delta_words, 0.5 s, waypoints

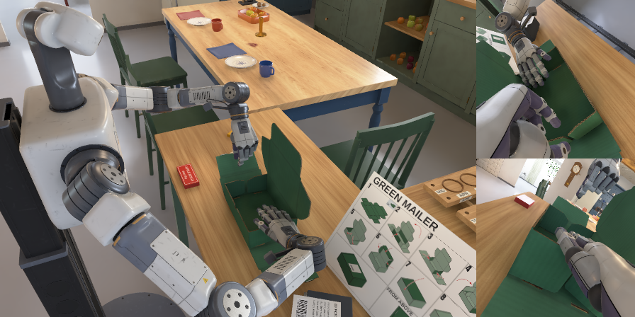R 81 909 785, -25 90 35, -26 -42 87, 30, tips 55 104 74, 27 144 97, 4 154 102, -18 145 98, -40 122 85. L -14 774 1025, -10 99 5, -34 -8 94, 10, tips 15 -29 124, 15 -66 125, 6 -43 71, -10 -41 61, -21 -39 56. Base. Camera 1700, -1 60 80, 100 2 0

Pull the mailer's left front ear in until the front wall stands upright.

R left 2 down 8 near 1 tipnear 1 open 2t501499501i500500500m500500501r500500499l500498502 L left 36 up 18 away 118 tipnear 10 cw 1 tipright 8 close 2t500499500i500503500m500499503r500500504l500500503 B500500500
